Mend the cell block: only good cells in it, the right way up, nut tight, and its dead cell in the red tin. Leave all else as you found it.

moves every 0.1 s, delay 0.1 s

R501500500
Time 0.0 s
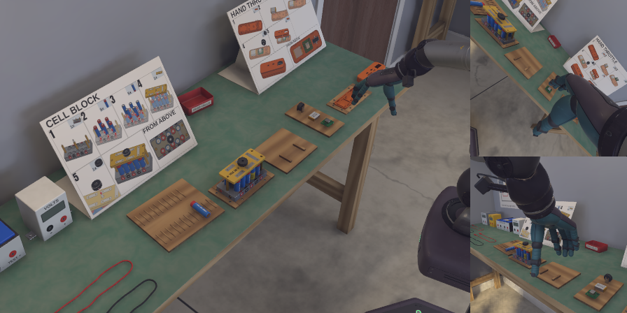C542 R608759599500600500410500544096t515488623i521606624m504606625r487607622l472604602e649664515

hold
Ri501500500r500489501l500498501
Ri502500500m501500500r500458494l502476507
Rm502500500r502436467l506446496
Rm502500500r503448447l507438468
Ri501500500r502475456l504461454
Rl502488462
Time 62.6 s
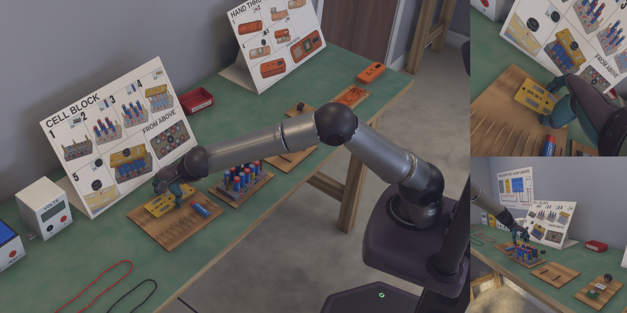C542 R462799540500600501428499569053t515513624i524581625m506581625r490543556l478542551e563707513

Rt500506500i500497500m500497500
Rt500499500i500501500m500501500
Rt500497500i500503500m500503500
Rt500495500i500505500m500505500
Rt500489500i500510500m500510500r500498504l500498503
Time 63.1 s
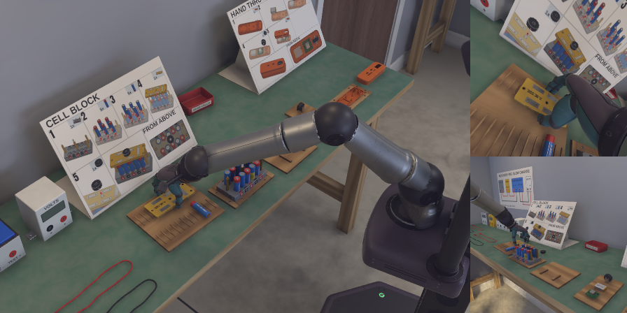C542 R462799540500600501428499569056t515512624i524583625m507583625r490543556l478542551e563707513

Rt500488500i500507500m500507500l501497505
Rt500489500i500503500m500503500r500498507l500499503
Rr500500504l501499505
R501499501t501500500r500499506l501499505
R501498501t500506500i500498500m500498500r500500502l500500502
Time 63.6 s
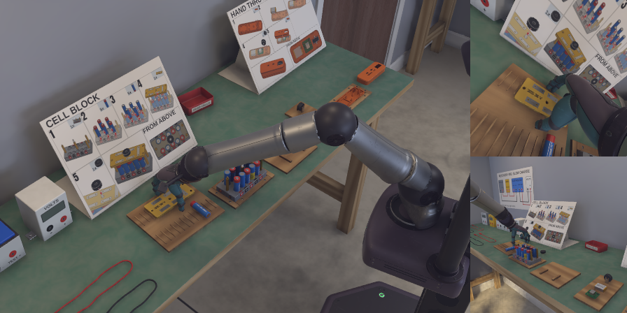C542 R462799540500600501428499569078t515498624i524591625m507591625r490541562l478540556e563707513

R501492501t500503501i500503501m500502501r500500502l500500502
R501483501t500493500i500510500m500510500r500500501
R501473501t500486499i500512500m500515500
R501468500t500487498i500512498m500513499
R501472500
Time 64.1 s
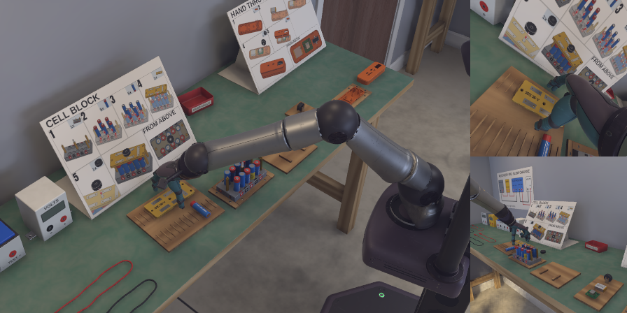C542 R462793540499600501428499569095t515492624i524601626m507602626r490540566l479539559e565705514

R501479500i500503499
R502489500
hold
hold
hold
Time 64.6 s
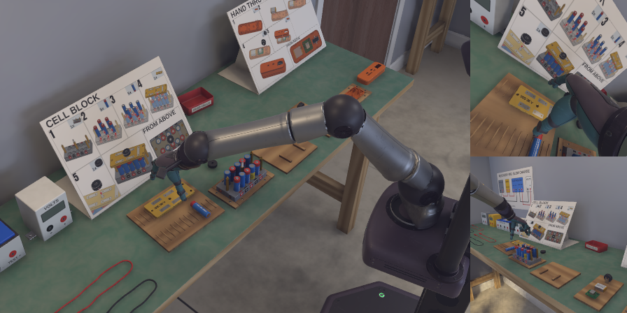C542 R462787540500600501428499569096t515487623i524606624m507606625r490540566l479539559e567703515

R501499501
hold
hold
R501499501
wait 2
Rm500499500
Ri497500500m499485500
Ri494500500m498453485
R501498501i492500499m499444465
Rm501457453
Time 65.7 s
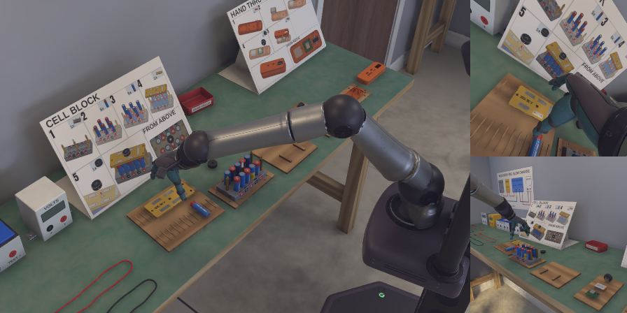C542 R462787540500600501428499569094t515487623i521606624m505587624r490540566l479539559e567703515

Rm502481464
Ri499500500m501495482
Rm500499494
hold
hold
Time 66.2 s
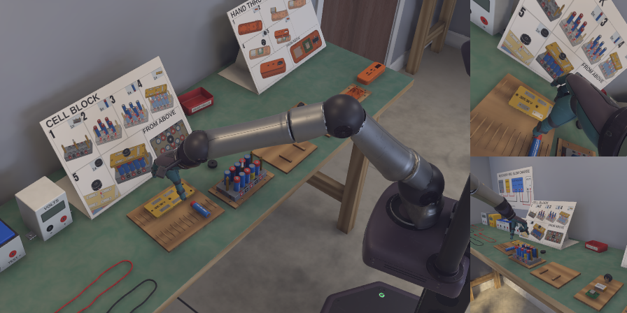C542 R462786540500600501428499569073t515487623i515606624m506544575r490540566l479539559e567703515

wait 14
R502493500t500511502i500483502
R502485501t500512502i500482502
R505473502500501500500t500512501i500485501
R509465504500502500500t500511500i500489500
R519465507499504500500t500510500i500489500
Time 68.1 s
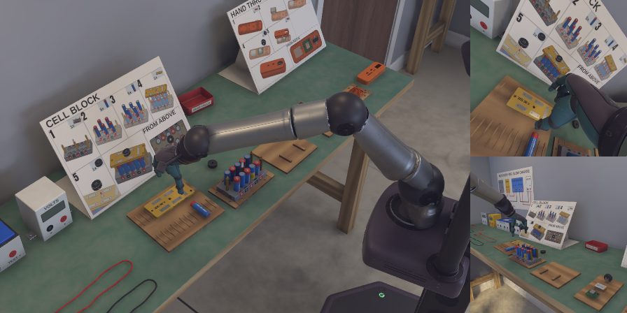C542 R462781540500600501428499570051t515500625i515588626m506544574r490540566l479539559e568701515

R529471511499507500500t500511500i500489500
R539482515500509500500t500510500i500489500
R543491517500510500500t500509500i500487500
R546497517500511499500t500509500i500494500
R546499518500511499500t500509500i500494500
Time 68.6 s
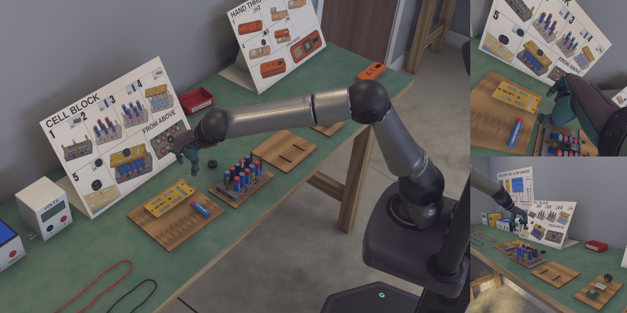C542 R478771547499600501438499578025t515516625i515568626m506544574r490540566l479539559e582691515

R546500518500511499500t500510500
R546500518500511500500t500502499i500494499
R546500517499512500500t501508498i501489497m500500498r500500498l500500499
R546499518500512500500t500504499i500497499m500499500r500500501l501500500
R546499517500511499500t501512498i501492498m500500498r500500499l500500499
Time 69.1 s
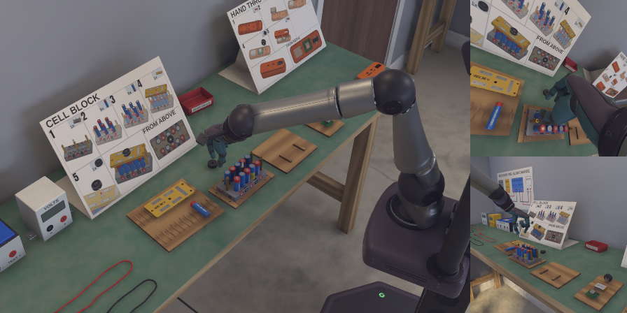C542 R496772553499600500451500587011t515526624i516560624m506544573r490540565l478539559e592686515

R546499518500511499500t501516496i502488496m500500497r500500497l501500497
R545500517500511499500t499499501i499506501m500500501r500500501l500500501
R541502516499510500500m500500502r500500502
R533508513500508500500t499490503r500500502l500500502
R525514509500506500500t500496501r500500501
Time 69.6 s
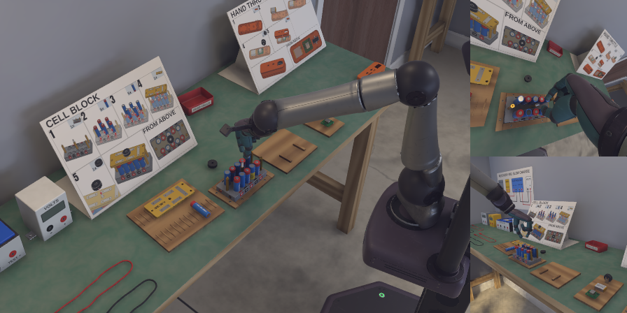C542 R516772561499600500467500594010t515529624i515564625m506544574r490540566l479539560e605681517

R515515505
R508513503
hold
R501503501
hold
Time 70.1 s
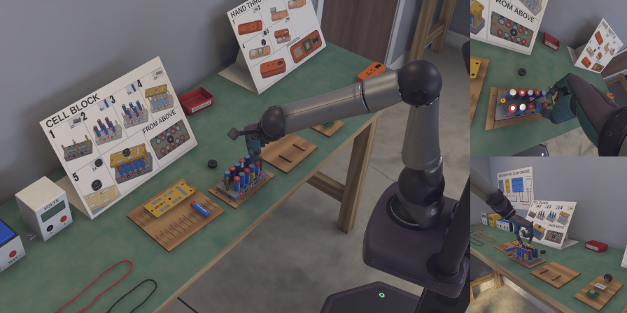C542 R520777562500600500470500595012t515528624i515565625m506544574r490540566l479539559e605681517

hold
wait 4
R502507500
R502515500
R502521500
R501520500
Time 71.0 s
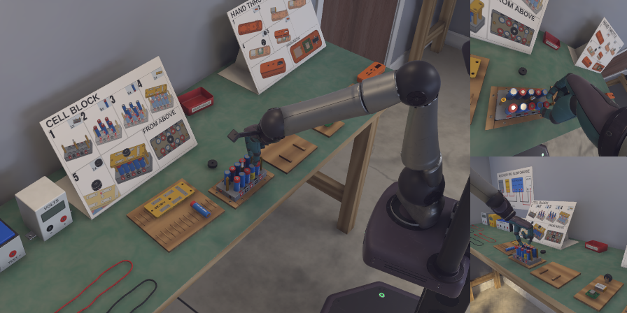C542 R520780562500600500469500595012t515528624i515565625m506544574r490540566l479539559e604681517

R501518500
R501514500
hold
R502503500t500506500i500497500
hold
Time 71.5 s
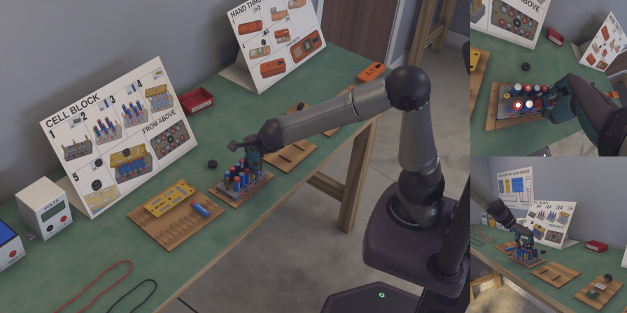C542 R519787562500600500469500595011t515528624i515565625m506544574r490540566l479539559e599683515

Ri500496500
R501500501i500496500
Rt500503499i500497499r500500499
Rt501508497i501494498m500500498r500500497l500500498
Rt501512496i502491497m500500497
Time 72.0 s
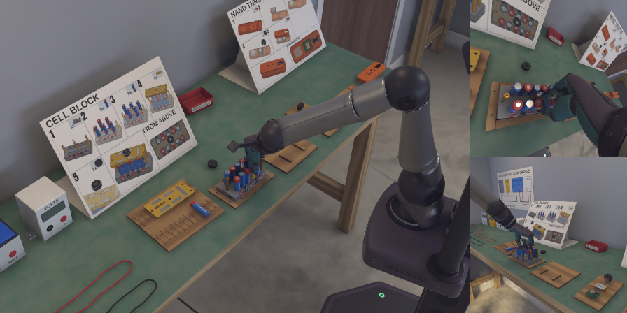C542 R519787562500600500469500595005t515533624i515562625m506544574r490540565l479539559e599683515

Rr500500497l501500497
Ri502490497m500500497r500500497
Ri501490497m500500497r500500497l501501498
Rm500500497r500500497l500500498
Rm500500497r500500497l500500498
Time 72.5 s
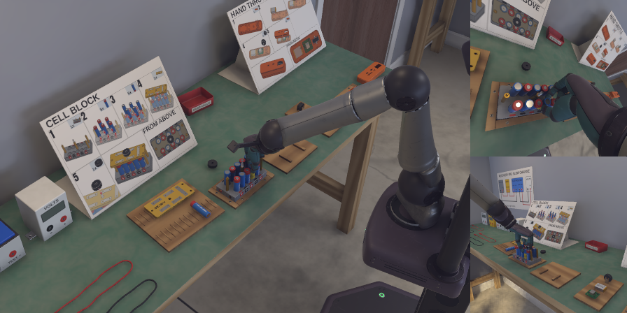C542 R519787562500600500470500595004t515534624i516562625m506544569r490540561l479540556e599683515

hold
Rm500500497r500501497l500501498
hold
Rm500500497l500501498
hold
Rm500501498r499501499l500501499
hold
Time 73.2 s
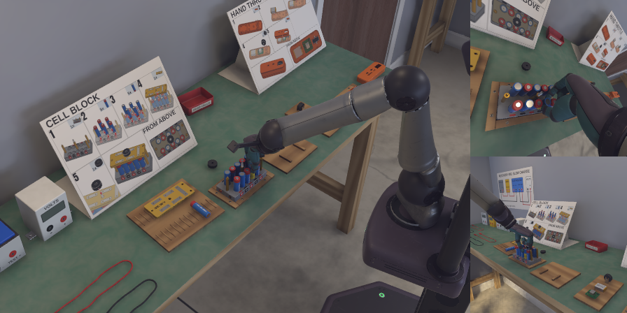C542 R519787562500600500469500595005t515534624i516562625m507545563r490542557l478541552e599683515

hold
Rr500502499
R502499500
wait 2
R501499500
hold
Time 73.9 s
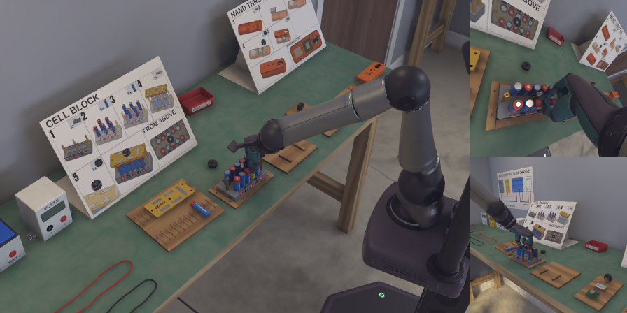C542 R520787562500600500470500595005t515534624i516562625m507545563r490543556l478542551e599683515

hold
R501492500t502513496i502487496
R502484500t502514496i502486496l500500499
R502474500i502486495
R502466501
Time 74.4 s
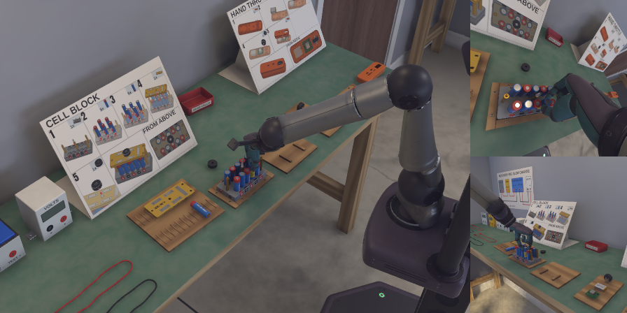C542 R520783562500600500470500595004t515534624i515562625m507545563r490543556l478542551e602682516

R501457501
R501452501
R499455504499500500500
R497465510499500501500
R491480522498500504500
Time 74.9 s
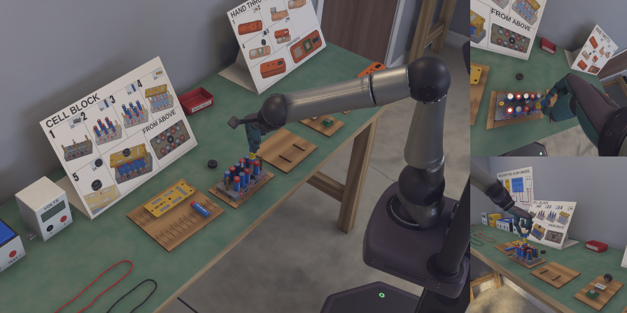C542 R519766562500600500469500595004t515534624i515562625m507545563r490543556l478542551e610680519

R486490535498499506500
R478497550497499509500
R473499560496499511500
R470500567495499513500
R469500570495499514500
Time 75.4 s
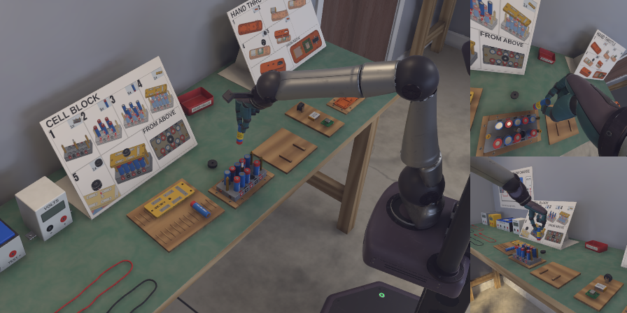C542 R510763580489599495468501595004t515534624i515562625m507545563r490543556l478542551e604681521

R469499571496499514500
R469499570496499514500
R470499570496499514500
R469500570496499514500
R469500570496499514500
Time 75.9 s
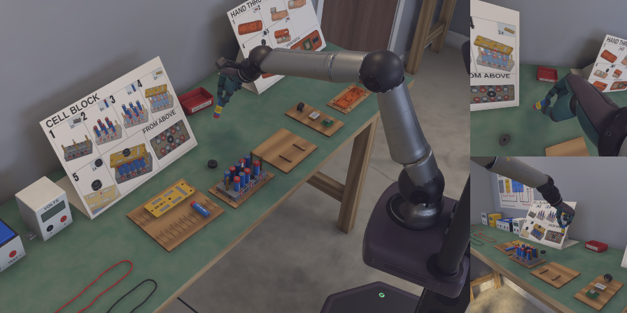C542 R495763610470595488466502594004t515534624i515562625m507545563r490543556l478542551e590687536

R469500569495498514500
R469500569495498514500
R469502569495499514500
R470507566496499514500
R472514559496499513500
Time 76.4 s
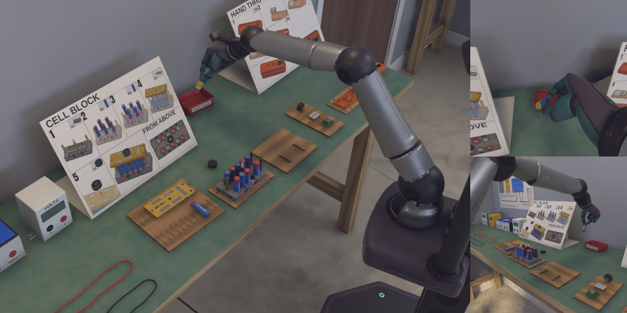C542 R481763640453586480464502593004t515534624i515562625m507545563r490543556l478542551e581701562

R479524547497499511500
R486531533498500508500
R492530518
R496522507
R499512501
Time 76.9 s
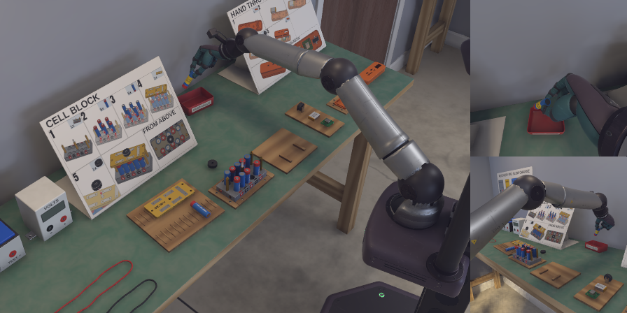C542 R473774657444579477463501593004t515534624i515562625m507545563r490543556l478542551e576722581

R500504499500500501500
R500501499
hold
hold
R501499499
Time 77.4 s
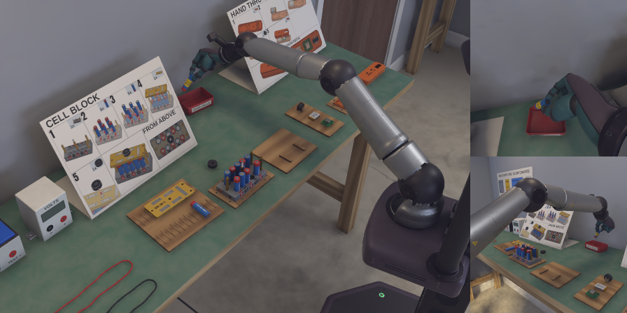C542 R472776658443579477463500593004t515534624i515562625m507545563r490543556l478542551e576724582

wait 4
R501498498
hold
hold
R500499499
hold
hold
R502508496
